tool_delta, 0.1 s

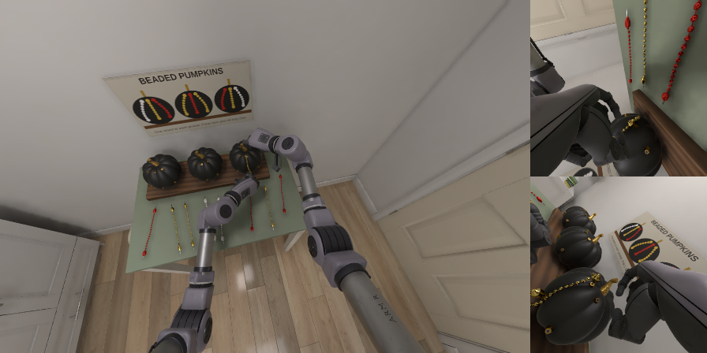R -45 595 496, -20 84 51, -88 -38 28, 11, tips 15 28 108, 22 64 110, 5 44 74, -11 40 66, -27 38 59. L -84 662 374, -20 40 89, -98 -7 -18, 11, tips 15 -28 109, 23 -66 111, 5 -44 74, -11 -41 66, -27 -37 59. Base. Head 0 60. Camera 1592, 0 87 50, 100 0 0

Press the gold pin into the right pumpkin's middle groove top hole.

R514502488503500484501t500500500i500500500m500500499r500500500l500500500 L500500500500500500499t500500500i500501499m500500500r500500500l500500500 B500500500
